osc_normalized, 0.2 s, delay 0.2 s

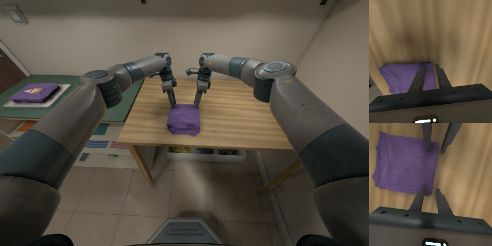R 778 -70 28, -8 16 -98, 100 -3 -9, 34. L 778 67 28, -9 -16 -98, 100 -4 -9, 34. Base. Head 0 48. Camera 137 0 576, 67 0 -75, 0 -100 0

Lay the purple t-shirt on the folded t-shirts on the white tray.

[0.000, 0.004, 0.105, 0.000, 0.000, 0.000, 0.42, -0.001, -0.004, 0.107, 0.000, 0.000, 0.000, 0.41, 0.000, 0.000, 0.000, 0.000, 0.000]
